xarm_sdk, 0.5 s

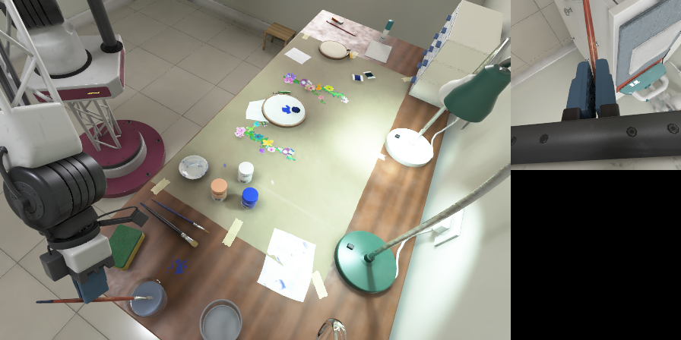R 989 257 180, 62 -1 -79, 60 66 46, 5. Camera 1125 459 701, -51 21 -83, 23 97 9
arm.set_servo_cartesian([988.6, 257.4, 180.1, 149.8, 24.3, 124.3])
arm.set_gripper_position(45)

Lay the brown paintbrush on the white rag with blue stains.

arm.set_servo_cartesian([981.3, 304.4, 218.1, 143.6, 12.6, 106.7])
arm.set_gripper_position(1)
